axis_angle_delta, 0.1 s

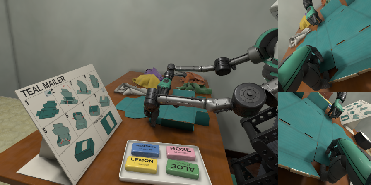R 600 -168 -1, 3 17 -99, 15 97 17, 18, tips 17 24 106, 17 70 107, 6 43 74, -10 40 66, -21 39 60. L 605 169 -1, 3 -16 -99, -13 98 -17, 18, tips 17 -24 106, 17 -70 108, 6 -44 74, -10 -40 66, -21 -39 60. Base. Camera 478 1004 434, 23 -92 -32, -96 -26 5

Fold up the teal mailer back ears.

right position: 0.1 1.2 -0.1; rotation: 0.93 0.33 0.18 0.4; gripper: 1.9; thumb: 0.0 -0.1 0.1; index: 0.0 0.0 0.0; middle: 0.0 0.0 0.0; ring: 0.0 0.0 0.0; little: 0.1 0.0 0.0
left position: 0.1 -1.1 0.0; rotation: -0.91 0.39 -0.12 0.4; gripper: 1.8; thumb: 0.0 0.1 0.1; index: 0.0 0.0 0.0; middle: 0.0 0.0 0.0; ring: 0.0 -0.1 0.0; little: 0.1 0.0 0.0
base: 0.0 0.0 0.0
